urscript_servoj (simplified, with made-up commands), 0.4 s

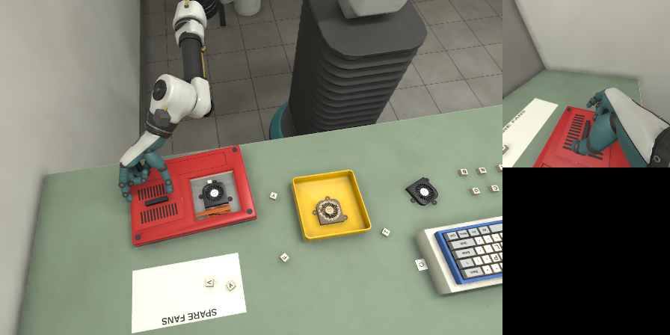R joints -2 82 88 32 -46 125, 527 -686 84, 67 5 -74, 7 -100 0, 50, tips 15 3 124, 15 92 125, 6 44 74, -10 40 66, -22 39 60. Torso joints 210. Base. Camera 829 -488 708, -46 5 -89, 16 99 -2
servoj([-0.0310, 1.4283, 1.5426, 0.5591, -0.7962, 2.1740])
rq_move(122)
set_thumb([0.015, 0.003, 0.124])
set_index([0.015, 0.092, 0.125])
set_middle([0.006, 0.044, 0.074])
set_ring([-0.010, 0.040, 0.066])
set_little([-0.022, 0.039, 0.060])
set_torso([0.210])
set_base([0.000, 0.000, 0.0000])

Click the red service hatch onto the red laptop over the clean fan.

servoj([-0.0469, 1.4187, 1.5366, 0.5508, -0.7692, 2.1702])
rq_move(123)
set_thumb([0.015, 0.004, 0.124])
set_little([-0.021, 0.039, 0.060])
